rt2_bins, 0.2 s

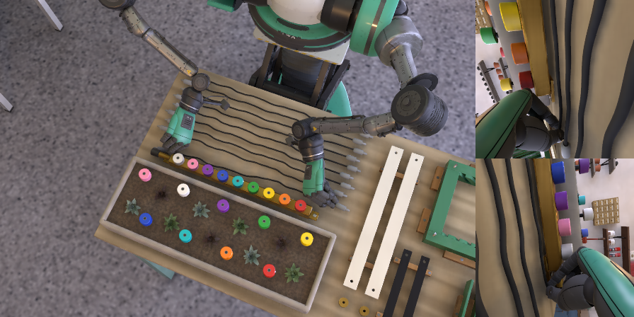R 489 -234 15, 46 -52 -71, 86 47 22, 0, tips 15 42 124, 17 54 126, 7 43 72, -10 41 64, -21 39 58. L 463 260 12, 14 81 -57, -99 17 0, 0, tips 15 -38 125, 16 -54 126, 6 -44 68, -10 -41 60, -22 -40 54. Base. Camera 903 270 1413, -31 -20 -93, -40 92 -7

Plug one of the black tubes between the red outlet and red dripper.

0 128 128 128 128 128 128 255 128 128 128 128 128 128 128 128 127 128 128 127 128 128 128 128 128 128 128 128 128 255 128 129 128 128 127 129 128 128 128 128 128 128 128 128 127 128 128 128
